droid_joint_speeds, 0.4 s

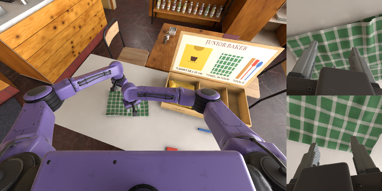R joints 63 9 89 90 -87 -102 88, 405 66 62, 3 1 -100, 44 -90 1, 58. L joints 68 33 92 80 -79 -93 51, 544 150 63, 0 0 -100, -43 -90 0, 60. Torso joints 791. Base. Head 0 60. Camera 117 0 730, 50 0 -87, 0 -100 0

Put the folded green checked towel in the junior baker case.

[-0.04, -0.28, -0.07, -0.24, -0.12, 0.05, 0.74, 0.38, -0.01, -0.20, -0.06, -0.17, -0.04, 0.07, 0.67, 0.36, -0.002, 0.000, 0.000, 0.000, 0.00, 0.00]
